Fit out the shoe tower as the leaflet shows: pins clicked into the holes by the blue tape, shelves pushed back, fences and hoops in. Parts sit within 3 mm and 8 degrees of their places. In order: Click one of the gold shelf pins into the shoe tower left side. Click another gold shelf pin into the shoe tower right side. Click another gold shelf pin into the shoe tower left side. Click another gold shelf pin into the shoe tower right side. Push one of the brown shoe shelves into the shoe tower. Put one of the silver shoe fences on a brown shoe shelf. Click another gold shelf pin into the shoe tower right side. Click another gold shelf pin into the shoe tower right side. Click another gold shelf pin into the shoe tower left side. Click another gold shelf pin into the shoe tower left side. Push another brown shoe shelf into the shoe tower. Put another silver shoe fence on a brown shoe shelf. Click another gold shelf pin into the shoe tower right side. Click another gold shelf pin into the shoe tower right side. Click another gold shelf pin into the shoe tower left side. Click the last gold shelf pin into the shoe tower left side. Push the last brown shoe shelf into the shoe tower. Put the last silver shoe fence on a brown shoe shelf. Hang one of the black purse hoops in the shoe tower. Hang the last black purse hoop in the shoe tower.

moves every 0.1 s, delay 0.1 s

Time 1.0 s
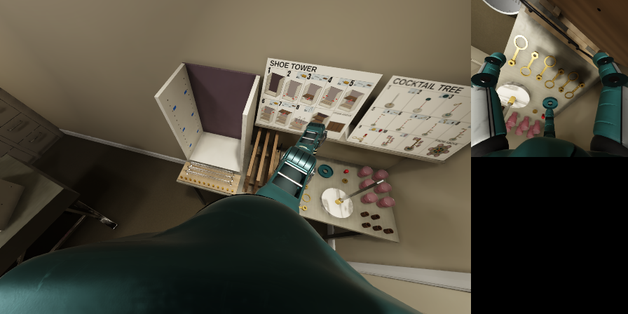C559 R576681336500600500520500598148t500416653i573542653m427542653e543602303 E512559

hold
R501499500500495500500t500506500i495497500m505497500
R504498501500488500500t500512500i490494500m510494500
R505496503499479501500t500511500i490494500m510494500
R505493504498471502500t500509500i491495500m509495500
R502491504498466502500t500506500i491495500m509495500
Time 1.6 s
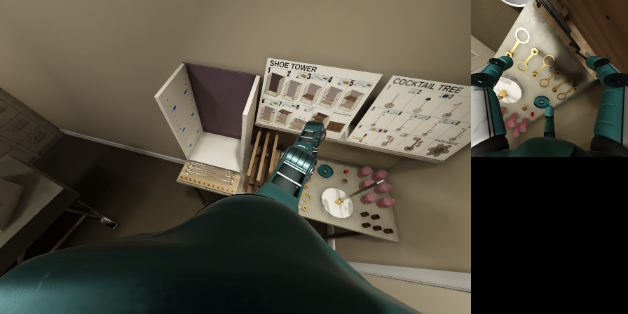C559 R578680337499600499497501600128t500428653i562536653m438536653e542602304 E512559

R498490503498464502500t500505500i491495500m509495500
R493487502498464502500t500505500i491495500m509495500
R487484500498465501500t500507500i491495500m509495500
R480481498498466501500t500508500i491495500m509495500
R472479496499466500500t500508500i490494500m510494500
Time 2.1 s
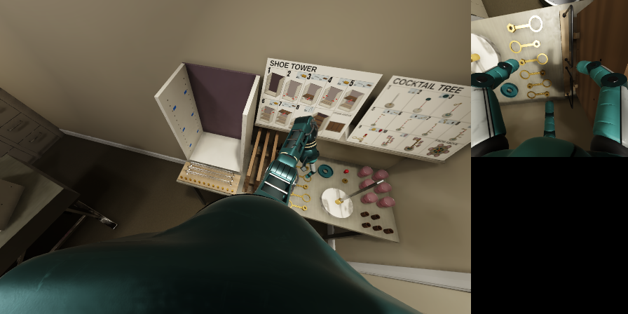C559 R574673338498600494436503577101t500437653i549529653m451529653e533615299 E512559

R463478495500465499500t500508500i490494500m510494500
R454479493501465499500t500508500i490494500m510494500
R446481493502467499500t500508500i490494500m510494500
R440484494504469499500t500509500i489494500m511494500
R436488496504471499500t500512500i489494500m511494500
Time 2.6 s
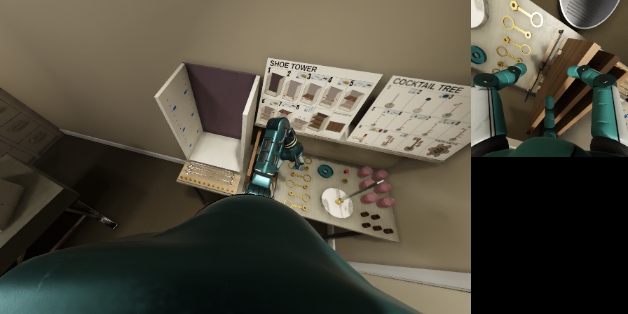C559 R551661335504600496403505524070t500450653i535520653m465520653e515631286 E512559

R435492498504473500500t500512500i489493500m511493500
R434497501504476501500t500513500i489493500m511493500
R434500504504479503500t500513499i489494499m511493499
R436506508503484505500t500513499i494497499m506497499
R438512510502489506500t500513500i495497500m505497500
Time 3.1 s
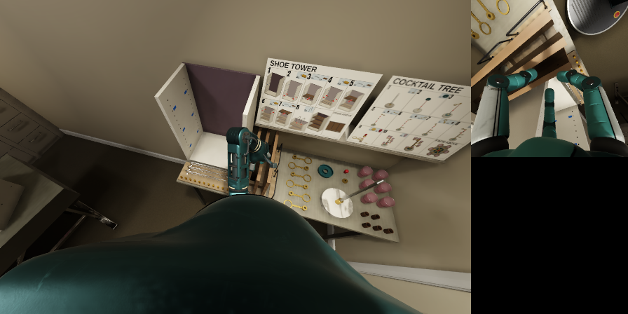C559 R516659335503600506402504480032t500469653i519511653m481511653e500639274 E512559

R442521510501495509500t500506500i499499500m501499500
R450530508499502512500t500502499i493496498m507496498
R457540506496509514500t500502500i499499500m501499500
R463548503493515515500t500502500i498499499m502499499
R469551501491518516500t500505499i496498498m504498498
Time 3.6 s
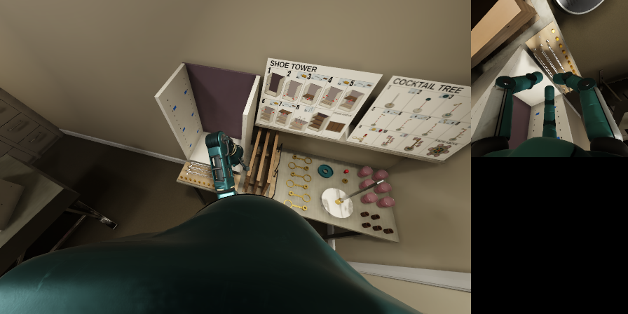C559 R488675339485599504403486481018t500479652i514508652m486508652e493639274 E512559

R474549499490519515500t500502500i502501500m498501500
R481540498491517512500t500501500i499500500m501500500
R487528499493513508500t500503498i496498498m504498498
R493516499496508504500t500501500i500500501m500500501
Rt500500501i503502502m497502502
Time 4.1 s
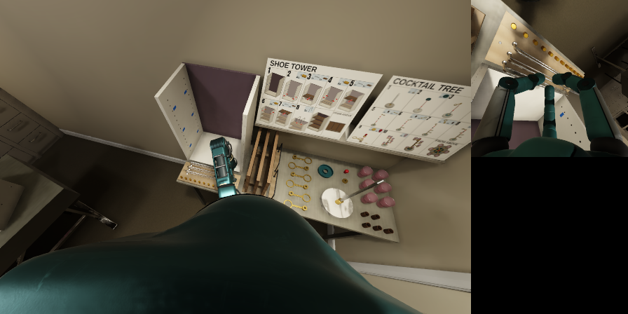C559 R476696338465593496407465513012t500483651i511506650m489506650e493637278 E512559

hold
R500500500i503502501m497502501
hold
E490499
E464497
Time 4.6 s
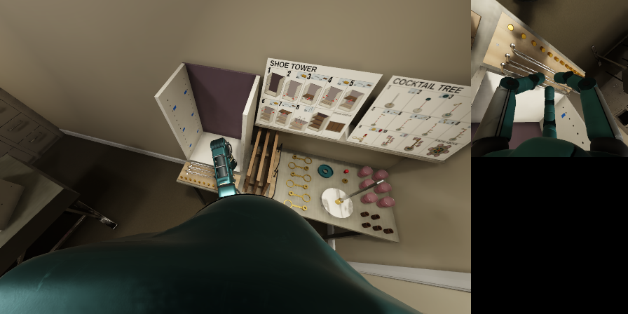C559 R476696338464593496407465515019t500482652i515509653m485509653e493637278 E511559

E431494
E404491
E392490
E401491
E429493
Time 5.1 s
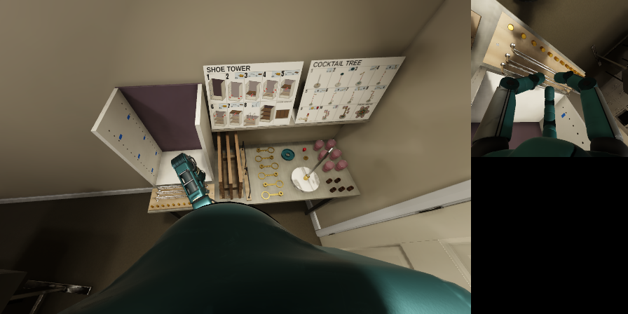C557 R434697320469593482409465476019t500482652i516509653m484509653e474638272 E488557

hold
hold
hold
hold
hold
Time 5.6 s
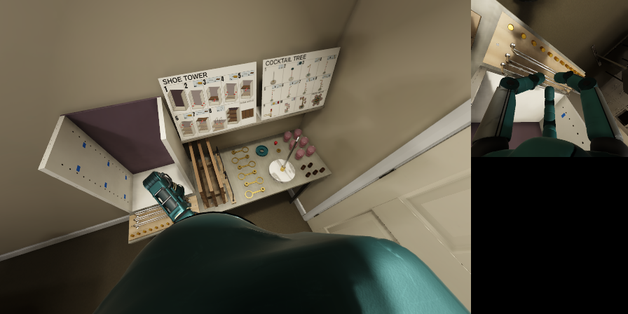C556 R419698306473593477415465460019t500482652i516509653m484509653e467638266 E477556

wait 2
B500500502
B501500509
B502500519
B502500529
R499500500 B503500537
B503500545
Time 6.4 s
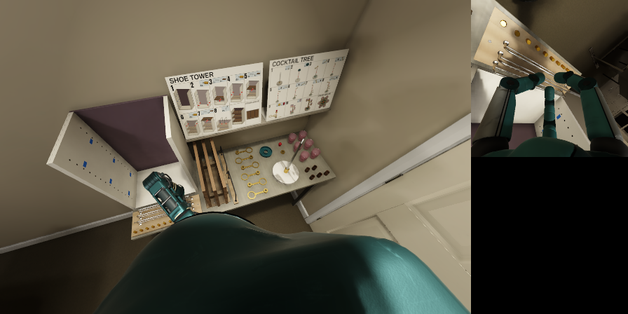C556 R418697306472593477416465460019t500482652i516509653m484509653e466638266 E477556

B504500552
B505500559
R499500499 B506500565
B505500571
B506500575
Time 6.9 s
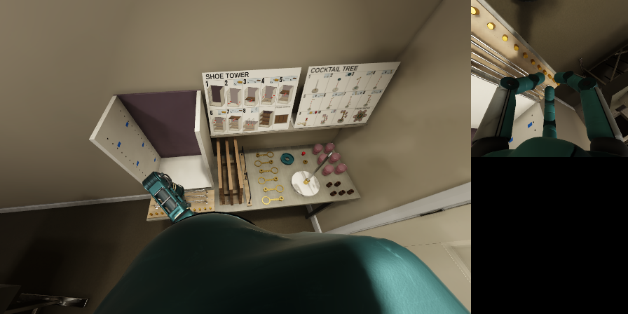C556 R418697306473593477416465460019t500482652i516509653m484509653e466638267 E477556

B506501578
B506501580
B506501582
B507501582
B507501581
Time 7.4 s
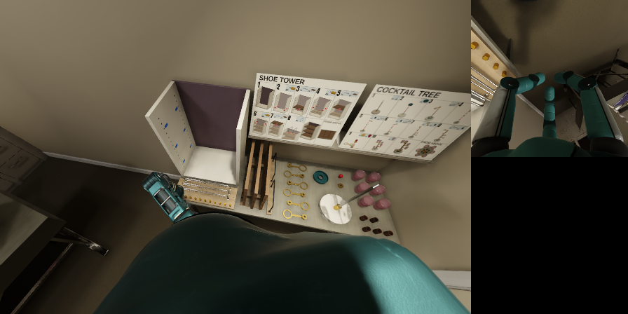C556 R418697306473593477415465460019t500482652i516509653m484509653e466638266 E477556

B506501579
B506501576
B506500572
B505500566
B505500560
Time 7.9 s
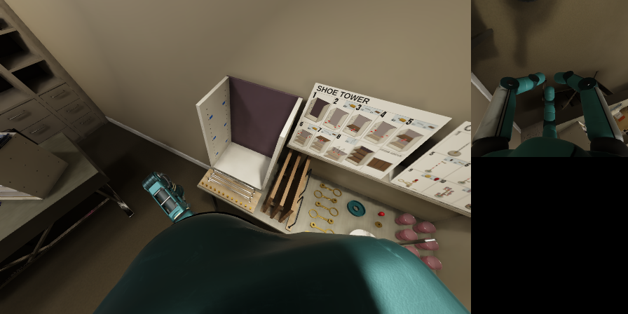C556 R418697306473593477415465460019t500482652i516509653m484509653e466638266 E477556

B505500555
B504500548
R501500501 B503500540
B502500531
B501500522
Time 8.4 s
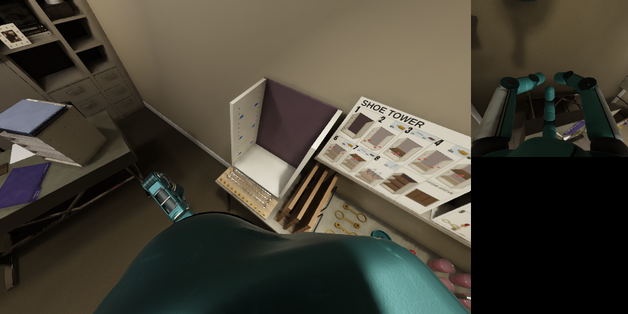C556 R418698306473593477415465460019t500482652i516509653m484509653e467638266 E477556

B501500513
R501500500 B502500504
R501500501 B510500500
B522500499
B536500499
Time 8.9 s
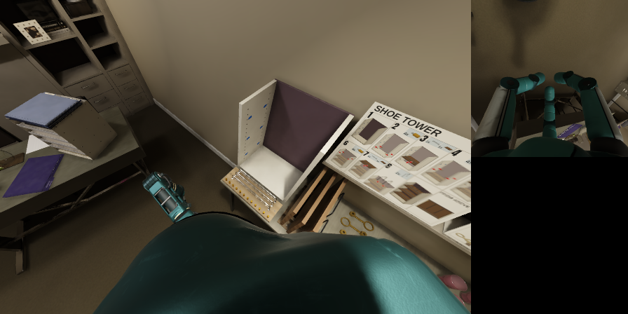C556 R418697307473593477415465459019t500482652i516509653m484509653e466638268 E477556

R498502504499500500500 B547500499
B556500500
B560500500
B562500500
B559500500
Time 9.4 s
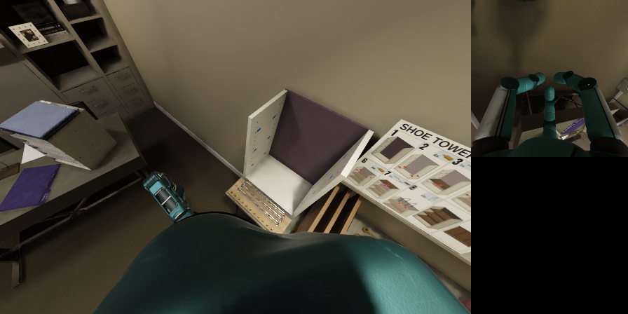C556 R419697306472593476416465460019t500482652i516509653m484509653e467638266 E477556

B553500500
B543500500
B532500500
R501499498 B519500500
B507500498
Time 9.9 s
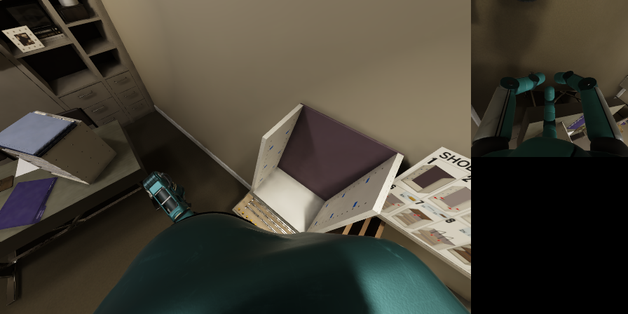C556 R419698305473593476415465460019t500482652i516509653m484509653e467638265 E477556

B501500491
B501500480
B503500467
R500501503 B505500456
B507500446
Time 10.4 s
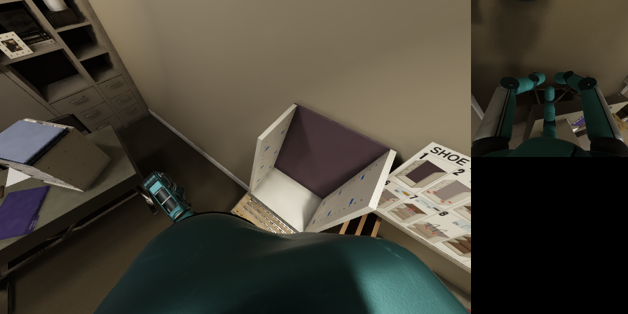C556 R418697307472593477416465460019t500482652i516509653m484509653e466638268 E477556

B508500438
B508500431
R502499499 B508500426
B509500423
B509499423
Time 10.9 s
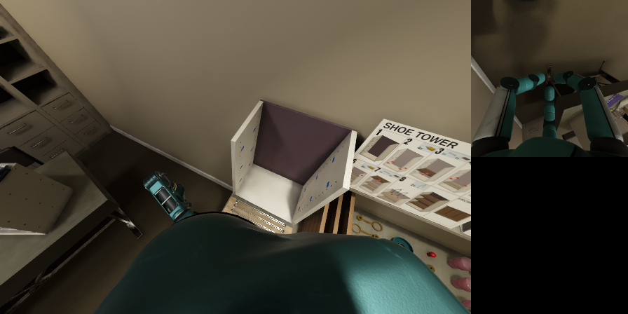C556 R419697307472593476416465460019t500482652i516509653m484509653e467638267 E477556

B509499423
B509500426
B508500431
B507500437
B506500445
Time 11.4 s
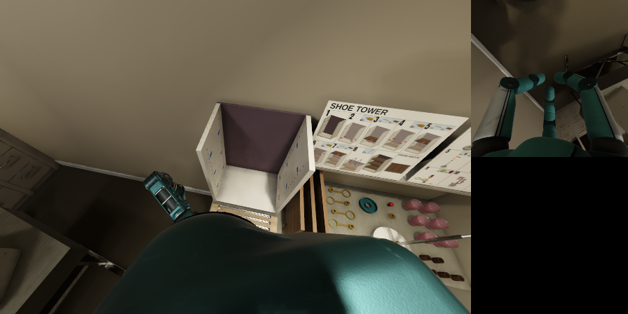C556 R419698306472593476416465460019t500482652i516509653m484509653e467638266 E477556

B506500455
R499500499 B504500466
B503500478
R499500499 B501500490
hold
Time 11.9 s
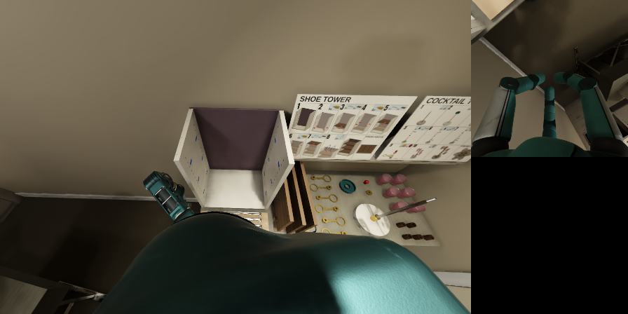C556 R419698306472593476416465460019t500482652i516509653m484509653e467638266 E477556

hold
hold
hold
hold
R500501500
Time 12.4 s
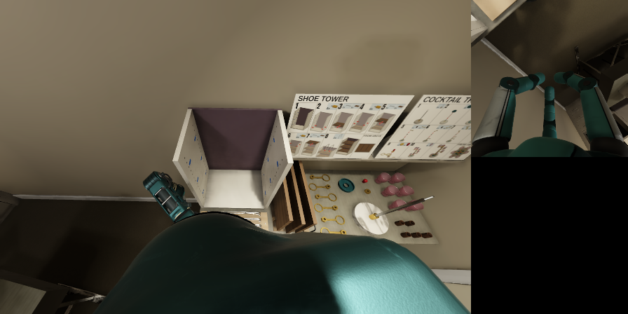C556 R419697306472593476416465460019t500482652i516509653m484509653e467638267 E477556

R500504500e500504500
R500510500e500510500
R500515500e500517500
R500520500e500521500
R500525500e500522500
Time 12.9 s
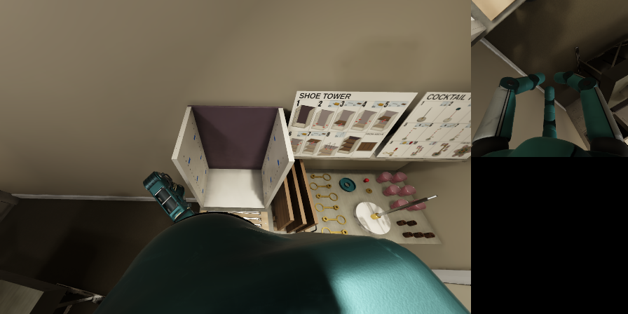C556 R419698306472593476416465460019t500482652i516509653m484509653e467639267 E477556

R500528500e500521500
R500524500e500520500
R500519500e500520500
R500518500e500520500
R500520500e500520500
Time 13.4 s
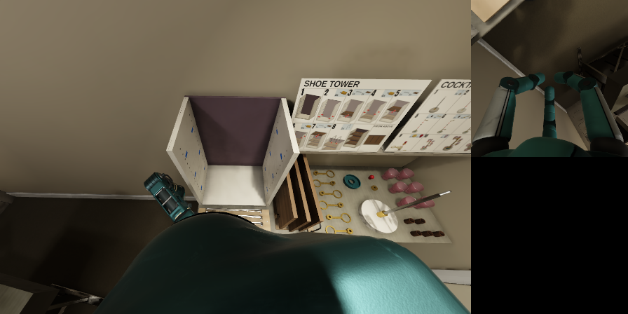C556 R419699306472593476416465460019t500482652i516509653m484509653e467638267 E477556

R500520500e500521500
R500520500e500521500
R500520500e500521500
R500520500e500521500
R500521500e500521500
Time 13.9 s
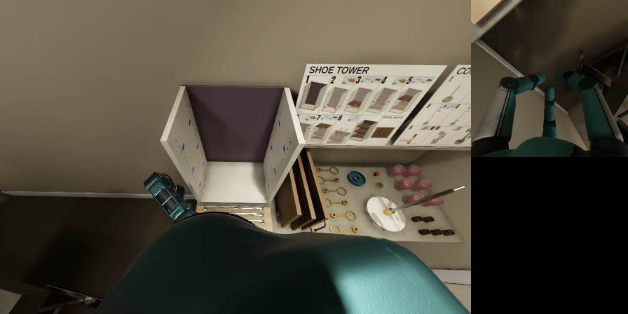C556 R419699306472593476416465460019t500482652i516509653m484509653e467638267 E477556

R500521500e500521500
R500521500e500521500
R500521500e500521500
R500520500e500521500
R500518500e500521500
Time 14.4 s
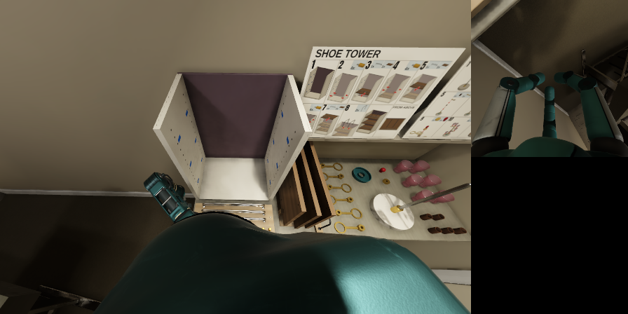C556 R419699306472593476416465460019t500482652i516509653m484509653e467638267 E477556

R500514500e500520500
R501508500e500513500
hold
hold
R500501500
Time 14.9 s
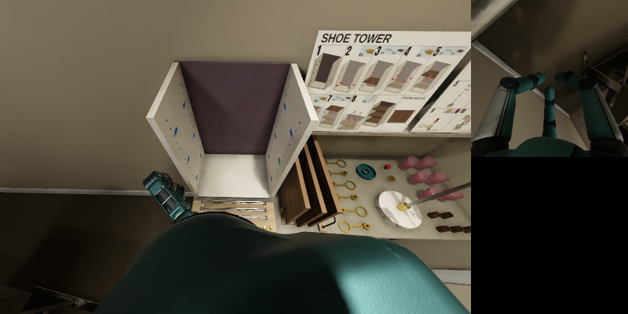C556 R419697306472593476416465460019t500482652i516509653m484509653e467638266 E477556

hold
hold
R505493496502495500500
R512485492505489499500
R519476486509482499500
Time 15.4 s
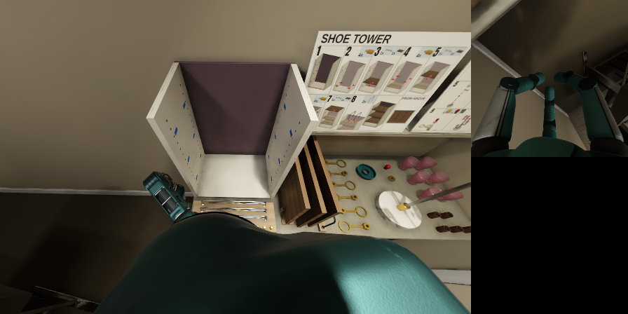C556 R420696306473593477417465457019t500482652i516509653m484509653e468639265 E477556

R525468482512476498500
R530462478514471497500
R533458476514469495500
R535458475514468493500
R534460474513469492500
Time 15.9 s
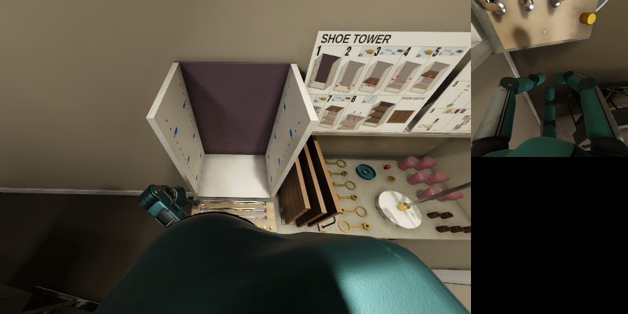C556 R434678296486598489444483419019t500482652i516509653m484509653e480644251 E477556

R530469476510473491500
R526480479507479491500
R520495483504486492500
R514506487501491493500
R508518492500495495500
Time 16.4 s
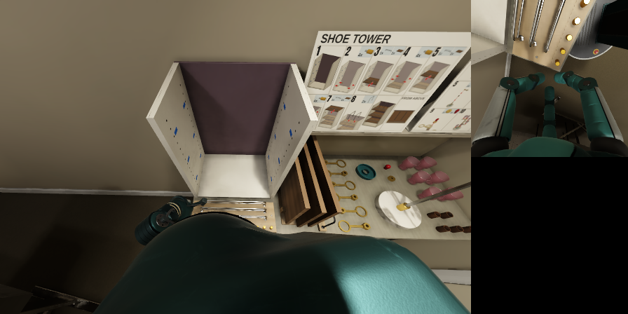C556 R449665285502600504484504401019t500482652i516509653m484509653e493646241 E477556

R505526495499498496500
R503525497499499498500
R501518499
R500510500
R499503500
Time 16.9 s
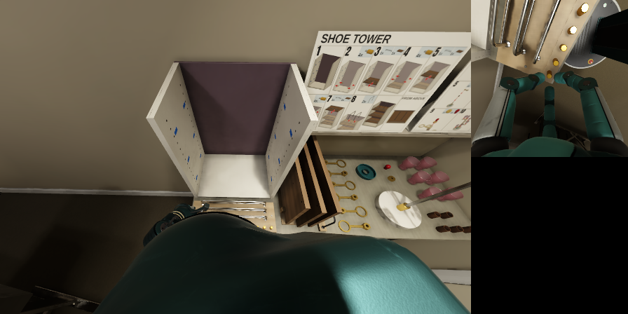C556 R452675282508600503490504401019t500482652i516509653m484509653e500645238 E477556

hold
hold
R500505500
R499511499
R499513499501500500500
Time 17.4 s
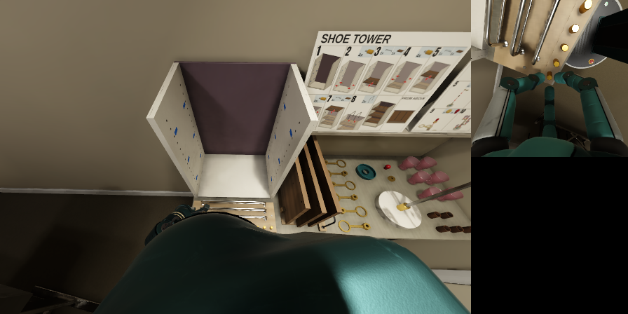C556 R452678282508600503489504401019t500482652i516509653m484509653e501645237 E477556

R499513499
R500512499
R500510500
R500506500
hold
